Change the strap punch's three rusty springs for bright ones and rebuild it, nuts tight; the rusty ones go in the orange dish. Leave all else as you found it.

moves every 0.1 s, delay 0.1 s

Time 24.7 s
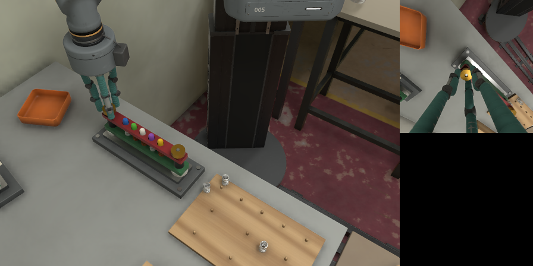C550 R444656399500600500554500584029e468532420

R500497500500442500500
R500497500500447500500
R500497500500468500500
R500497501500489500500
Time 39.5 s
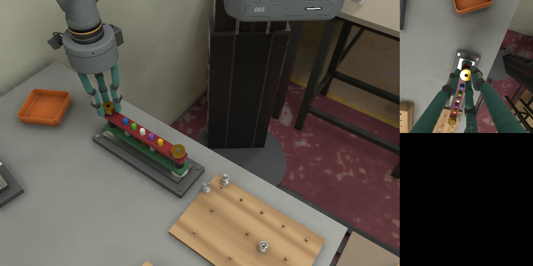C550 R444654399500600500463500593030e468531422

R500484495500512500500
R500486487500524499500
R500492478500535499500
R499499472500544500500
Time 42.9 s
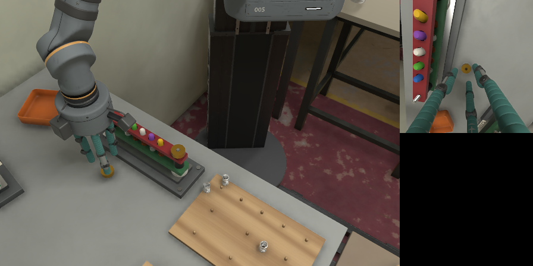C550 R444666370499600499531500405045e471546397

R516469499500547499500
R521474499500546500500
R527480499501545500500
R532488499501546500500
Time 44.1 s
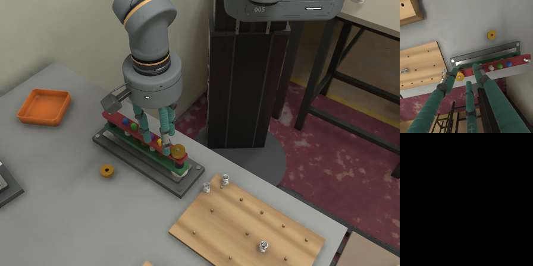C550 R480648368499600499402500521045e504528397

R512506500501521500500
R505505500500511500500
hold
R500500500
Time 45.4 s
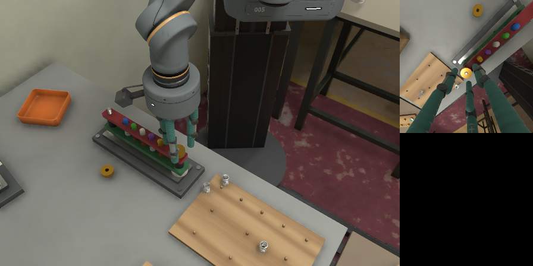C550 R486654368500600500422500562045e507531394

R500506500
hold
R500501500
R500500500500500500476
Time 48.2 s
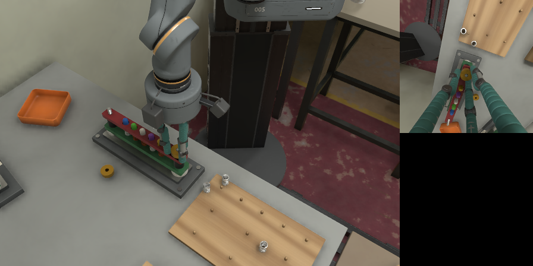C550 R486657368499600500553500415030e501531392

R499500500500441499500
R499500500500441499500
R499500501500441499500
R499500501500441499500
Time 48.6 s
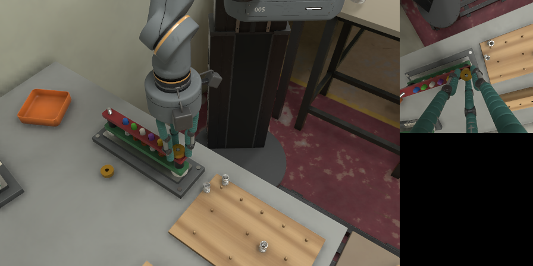C550 R486656368499600500599501489030e499530393

R499500501501441499500
R499500501501441500500
R499500501500441500500
R499500501500441500500
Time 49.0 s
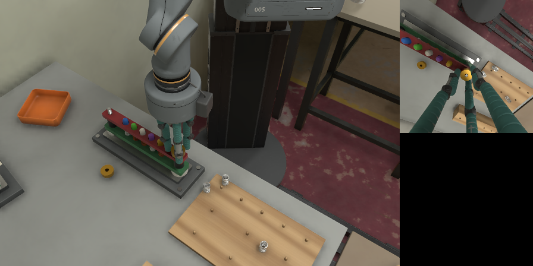C550 R486656368500600500571501570030e498531394

R499500501501441500500
R499500501500440500500
R499500501500441500500
R499500501500443500500
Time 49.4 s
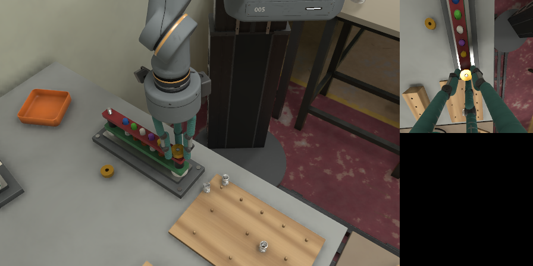C550 R486656368500600500489500599030e497531396

R499500501500447500500
R499500501500467500500
R499500501500488500500
hold
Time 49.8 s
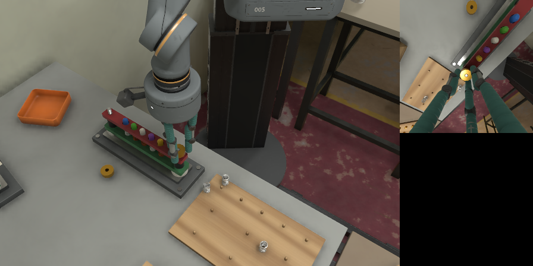C550 R486656368500600500427500568030e496532397

hold
R499500501500501500510
R499500501500501500508
hold
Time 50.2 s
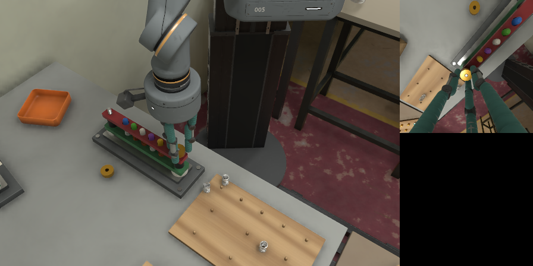C550 R486656368500600500426500567030e496532397

R500500500
R501500500500504500500
R501500500500522500500
R500500500501543500500
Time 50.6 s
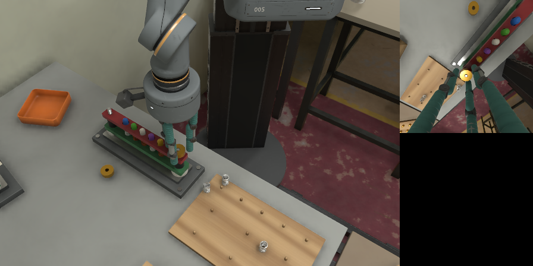C550 R486656368500600500426500568039e496531397

R500500500501554500500
R500501500500558500500
R500500500500559501500
R500500500500559500500
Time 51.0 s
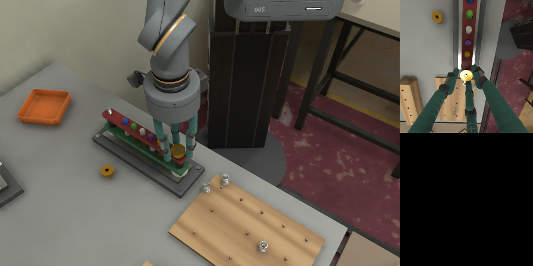C550 R486656368500600500493500600039e496531396

R501500500500559500500
R500500500500560500500
R500500500501559500500
R500500500501559500500
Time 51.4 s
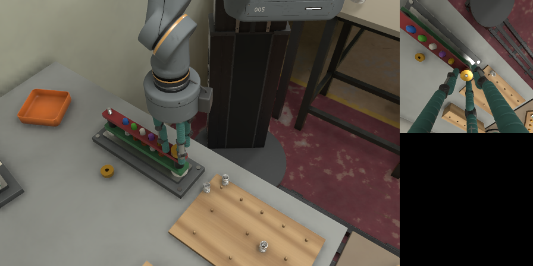C550 R486656368500600500574500567039e498530394

R500500499500559501500
R500500500500559501500
R500500500500559500500
R500500500500559500500
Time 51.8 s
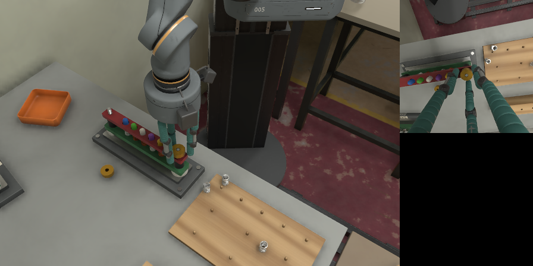C550 R486656368500600500599500484039e499530393

R500500500500558500500
R501500500500559500500
R500500500501559500500
R500500500501559500500e502500499
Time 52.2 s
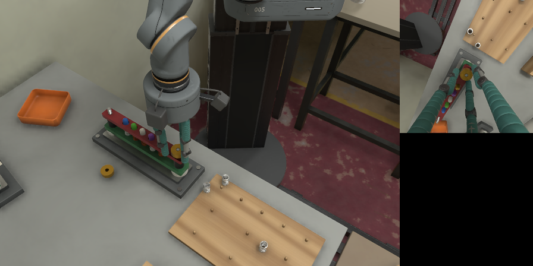C550 R486656368500600500549500413039e501530392

R500500500500559501500
R499500500500559501500
R500500500500559500500
R501500499500559500500
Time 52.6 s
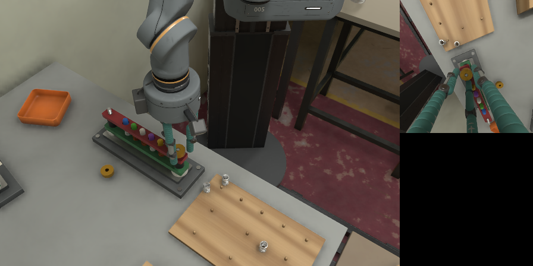C550 R486656368500600500474500404039e502531392

R500500500501559500500
R500500500501559500500
R500500500500559501500
R501500500501559501500
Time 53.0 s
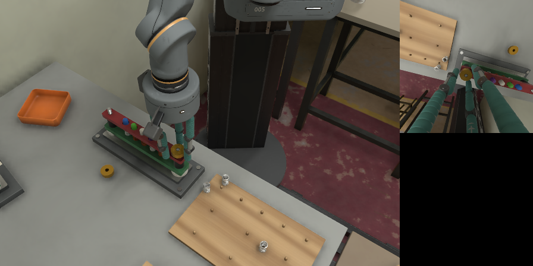C550 R486656368501600500404501471039e504532392

R500500500501557500500
R500500500500551500482
R500500500500533501500
R500499500500514501500
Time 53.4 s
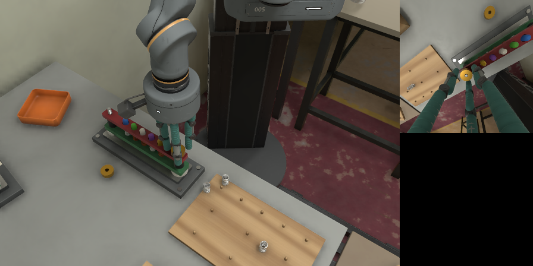C550 R486657368501600500415501552038e507533393

hold
hold
hold
hold
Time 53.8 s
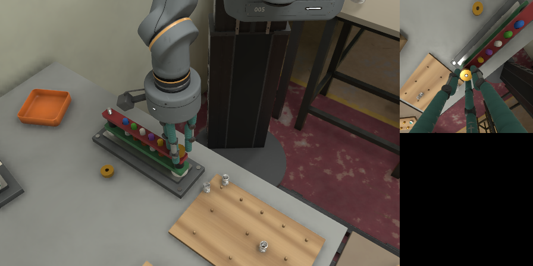C550 R486656368500600500422500563031e507533393

hold
hold
hold
hold
R500499499500477500500
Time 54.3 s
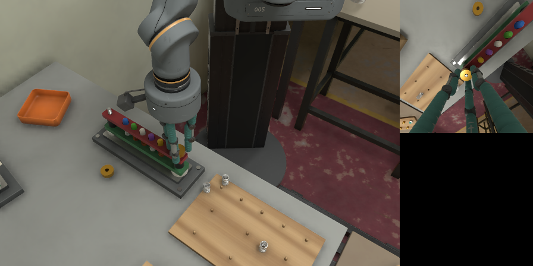C550 R486656368500600500422500562030e507533393

R500499500500453500500
R500499500500443500500
R500499500500442500500
R500499500500441500500
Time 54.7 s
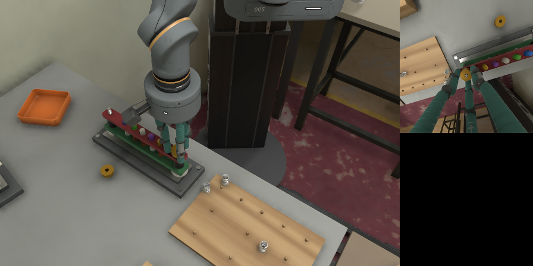C550 R486656368500600500401500511030e506532392

R500499500500441500500
R500499500500441500500e492497500
R500499500500441500500
R500499500500441500500
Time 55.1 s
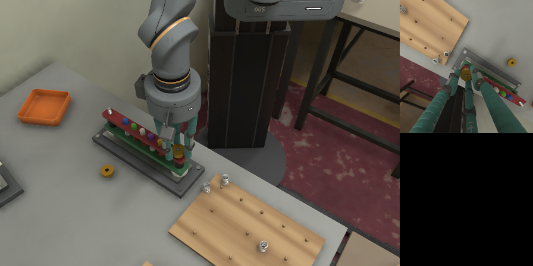C550 R486656368500600500429500429030e503531392

R500499500500441500500
R500499500500441500500
R500499500500441500500
R500499500500441500500
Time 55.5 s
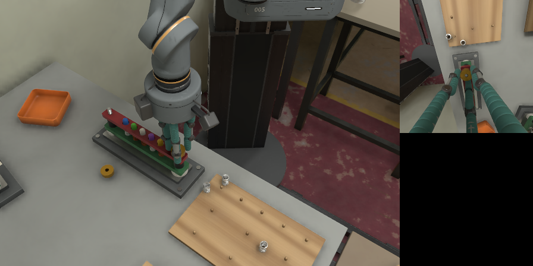C550 R486656368500600500511500401030e501530392

R500499500500441499500
R500499500500441499500
R500499500500441500500
R500499500500441499500
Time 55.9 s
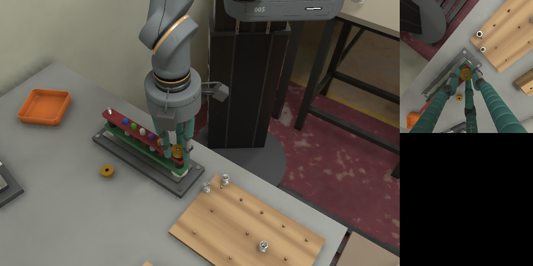C550 R486656368500600500578500438030e500530393

R500499500500441499500
R500499500500441500500
R500499500500441500500
R500499500500441500500
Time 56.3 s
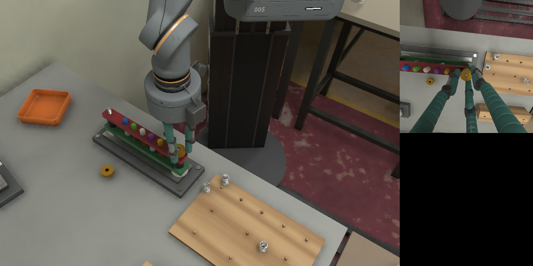C550 R486656368500600500594500533030e498530394

R500499500500441500500
R500499500500441500500
R500499500500441500500
R500499500500440500500
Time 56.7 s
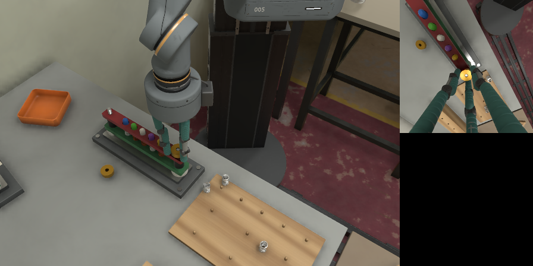C550 R486656368500600500534500594031e497531395

R500499500500441500500
R500499500500443499500
R500499500500448499500
R500499500500468500500
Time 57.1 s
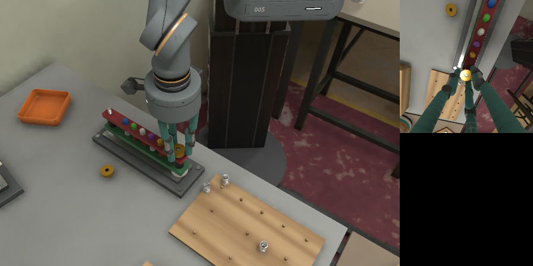C550 R486656368500600500448500586030e496531397

R500499500500488500500
hold
hold
R500499500500501500510
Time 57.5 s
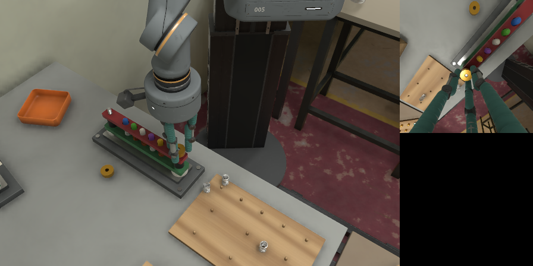C550 R486656368500600500426500567030e496531397

R500499500500501500508
hold
hold
R500500501500503500500
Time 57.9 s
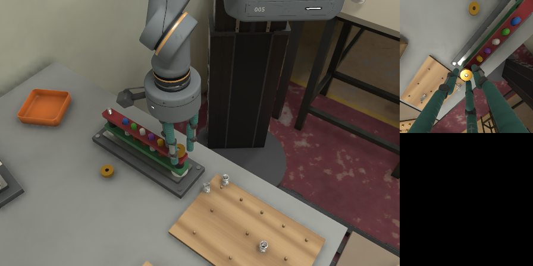C550 R486656368500600500426500567039e496531397

R500500501500522500500
R500500500500543500500
R500500499500555500500
R500500499500558500500
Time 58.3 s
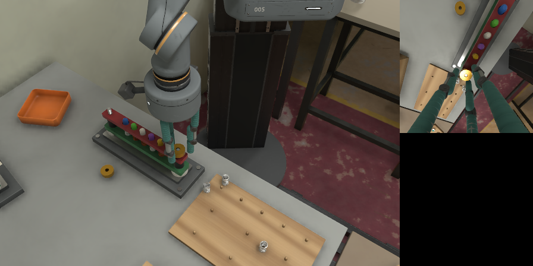C550 R486656368500600500452500588039e496531397

R500500500500559500500
R500500501501559500500
R500500500501559500500
R500500500500559500500
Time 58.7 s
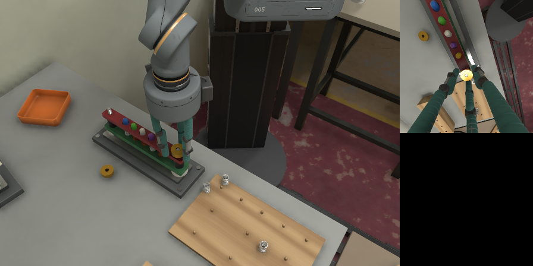C550 R486656368500600500538500593039e497531395

R500500500500559500500
R500500500500559500500
R500500500500559501500
R500500500500559501500
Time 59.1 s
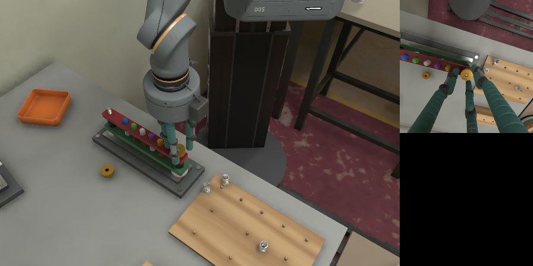C550 R486656368500600500596500529039e498530394

R501500500500559500500
R500500500500559500500
R500500500501559500500
R500500500501559500500
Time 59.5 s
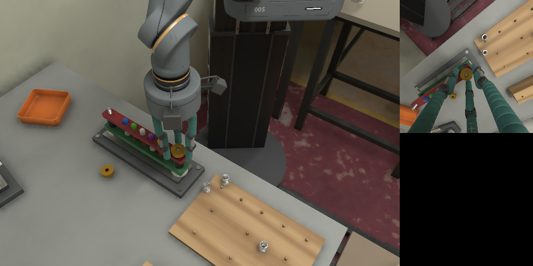C550 R486656368500600500582500443039e500530393

R500500500500558500500
R500500500500559501500
R500500500500560501500
R501500499500559500500
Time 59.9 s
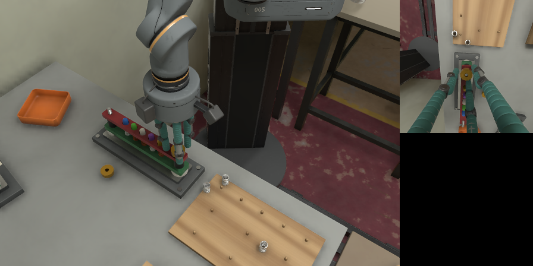C550 R486656368500600500518500402039e502530393

R500500499500559500500
R500500500501559501500
R500500500501559501500
R500500500500559500500
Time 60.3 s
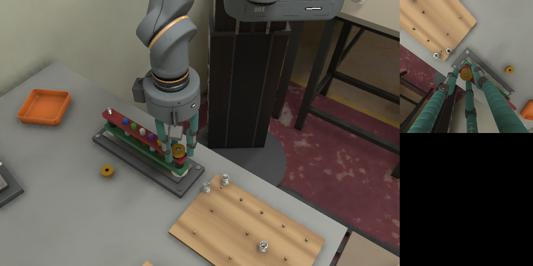C550 R486656368500600500426500433039e504531392

R500500500500559500500e502500501
R500500500501558500500
R499500500501557500500
R500500500500551501482
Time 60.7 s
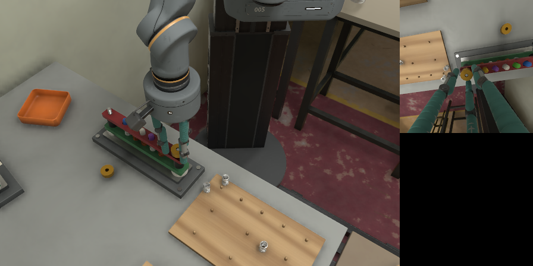C550 R486656368501600500401501515039e505532392

R501500500500533501500
R500500500500514500500
hold
hold
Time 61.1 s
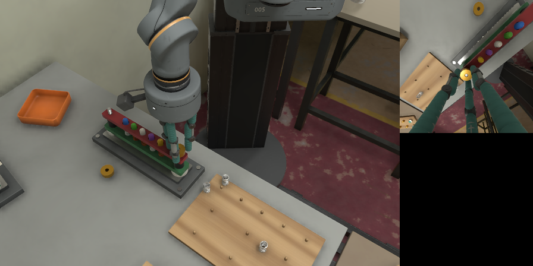C550 R486656368500600500422500562031e507532393

R500500500500476500500
R500500500500453500500
R500500500500444500500
R500500500500441500500
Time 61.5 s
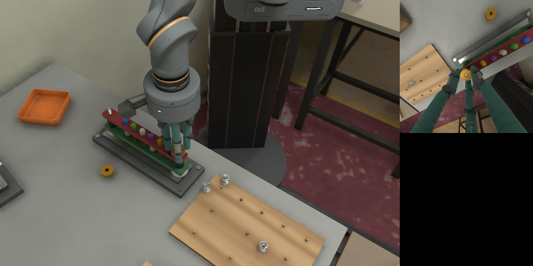C550 R486656368500600500405500532030e506532393

R500500500500441500500
R500500500499441500500
R500500500499441500500
R500500500500442500500
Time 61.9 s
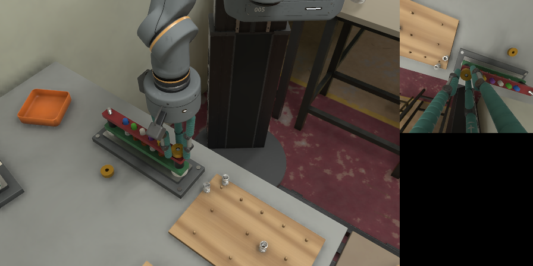C550 R486656368500600500410500456030e504531392

R500500500500441500500
R500500500499440499500
R500500500500441499500
R500500500500442499500
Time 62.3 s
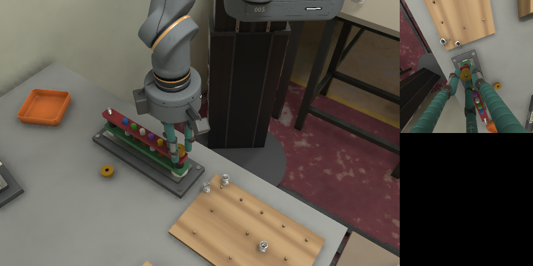C550 R486656368500600500489500401030e503530392

R500500500500441499500
R500500500500441499500
R500500500500441499500
R500500500500441499500
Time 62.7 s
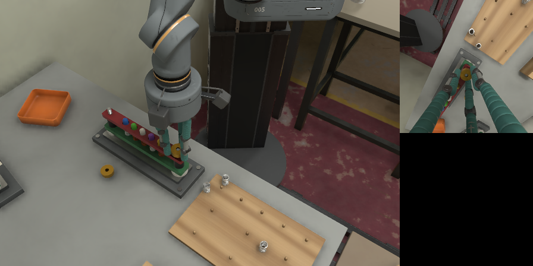C550 R486656368499600500570500429030e501530393

R500500500500441499500
R500500500500441499500
R500500500500440499500
R500500500501441499500
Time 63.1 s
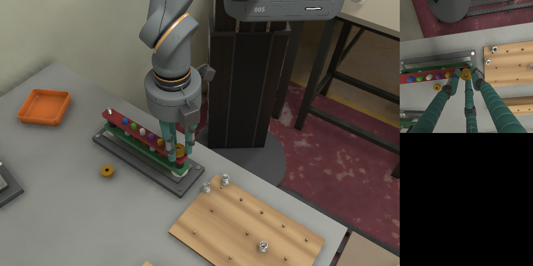C550 R486656368499600500599501511030e499530394

R500500500501441500500
R500500500500440500500
R500500500500440500500
R500500500500441500500
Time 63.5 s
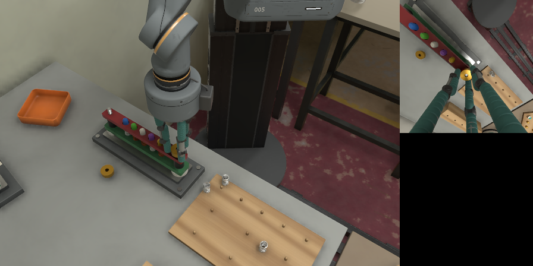C550 R486656368500600500553500585030e498530395

R500500500500442500500
R500500500500441500500
R500500500500442500500
R500500500500447500500
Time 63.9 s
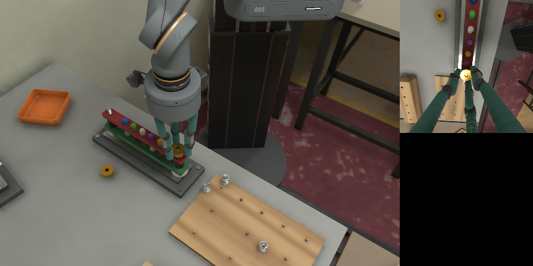C550 R486656368500600500468500595030e497531396

R500500500500468500500
R500500500500489500500
hold
hold
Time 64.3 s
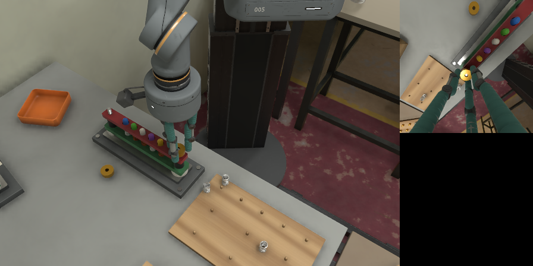C550 R486656368500600500426500567030e496531397

R500500500500500500510
R500500500500500500509
hold
hold
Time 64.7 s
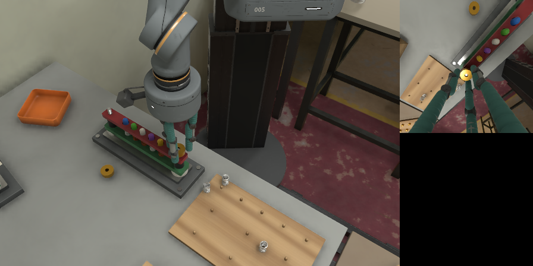C550 R486656368500600500426500567037e496531397

hold
hold
R500500500500512500500
R500500500500534500500
R500500500500550500500
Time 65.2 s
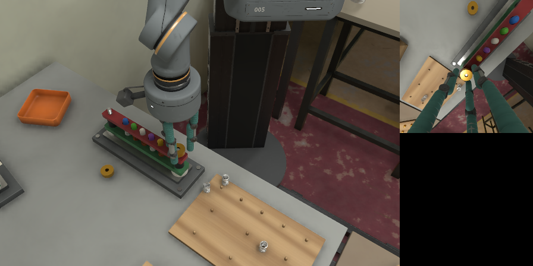C550 R486656368500600500431500572039e496531397

R500500500501557500500
R500500500501558500500
R500500500500558500500
R500500500500559501500
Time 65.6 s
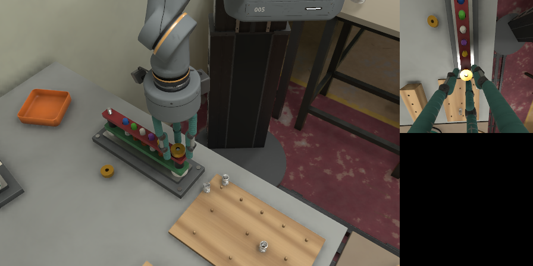C550 R486656368500600500505500600039e497531396

R500500500500560501500
R500500500500559500500
R500500500500558500500
R500500500500559500500
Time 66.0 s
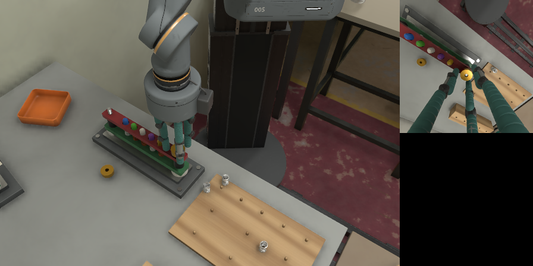C550 R486656368500600500581500558039e498530395

R500500500500560500500
R500500500501559500500
R500500500501559500500
R500500500500559500500
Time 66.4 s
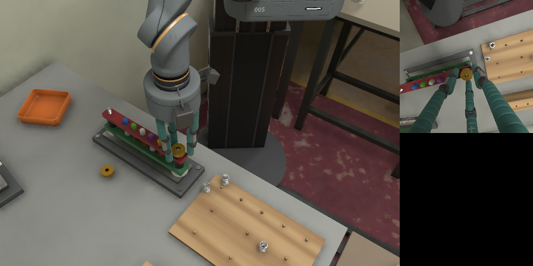C550 R486656368500600500596500473039e500530393

R500500500500559501500e501500500
R500500500500559501500
R500500500500559500500
R500500500500559500500
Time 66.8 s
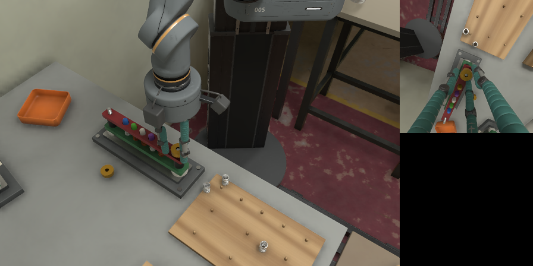C550 R486656368500600500539500408039e501530393

R500500500500559500500
R500500500500559500500
R500500500501559500500
R500500500501559500500
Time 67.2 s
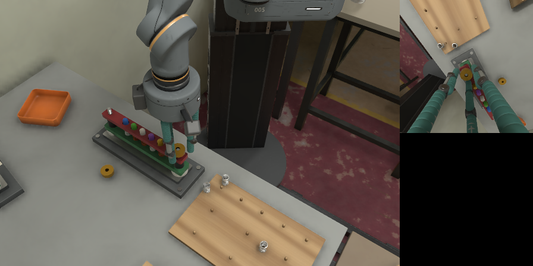C550 R486656368500600500452500412039e502530393

R500500499500559501500
R500500500500559501500
R500500500501559501500
R500500500501557500500
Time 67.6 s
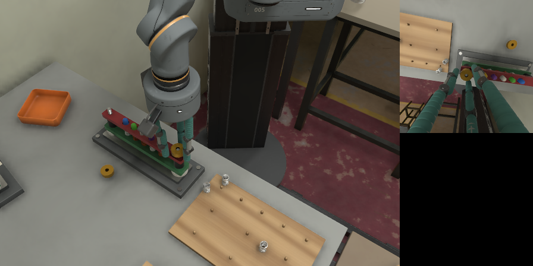C550 R486656368500600500402500483039e505531393

R500500500500555500500
R500500500500542500482
R501500500501523500500
hold
